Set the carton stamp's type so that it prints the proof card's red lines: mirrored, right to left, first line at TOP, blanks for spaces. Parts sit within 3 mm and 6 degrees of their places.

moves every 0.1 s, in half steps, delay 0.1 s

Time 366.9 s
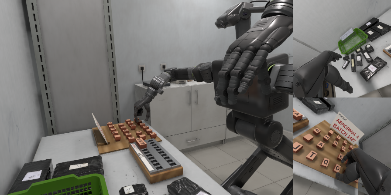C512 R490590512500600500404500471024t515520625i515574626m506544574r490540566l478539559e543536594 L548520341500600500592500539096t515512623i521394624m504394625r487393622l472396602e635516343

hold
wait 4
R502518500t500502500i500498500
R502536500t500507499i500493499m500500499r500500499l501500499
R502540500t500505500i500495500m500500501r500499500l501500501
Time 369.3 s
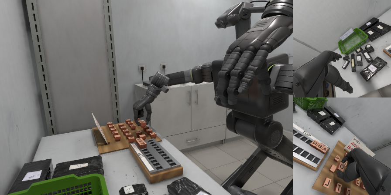C512 R492580468500600500406500467012t515528624i515566625m507544566r490540559l479540554e514544555 L548520341500600500592500539096t515512623i521394624m504394625r487393622l472396602e635516343

R507498384498496500500e479504383
R507498384m500501498r499501499e485502386
R508500388e492500388
R506500408500498502500r499501499l500501499
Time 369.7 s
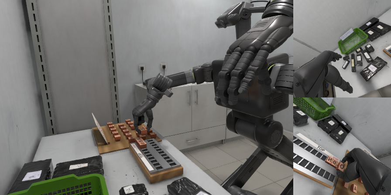C512 R494580445500600500406500465012t515528624i515566625m507544563r490541557l479541552e510545532 L548521341500600500592500539096t515512623i521394624m504394625r487393622l472396602e635516343

R504502432
R503504466498498500500
R502504490r500501499
hold
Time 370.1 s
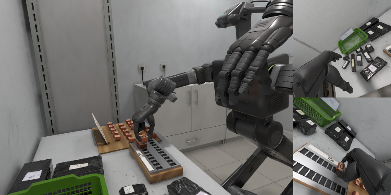C512 R495581430500600501407500464013t515528624i515566625m507545563r490542556l478542551e510545517 L548521341500600500592500539096t515512623i521394624m504394625r487393622l472396602e635516343

hold
hold
hold
hold
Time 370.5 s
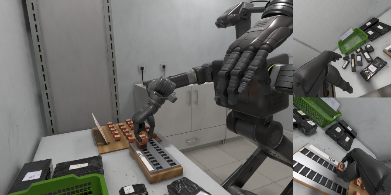C512 R495581430500600500407500463013t515528624i515566625m507545563r490542556l478542551e510545518 L548520341500600500592500539096t515512623i521394624m504394625r487393622l472396602e635516343

hold
R500496504
hold
hold
hold
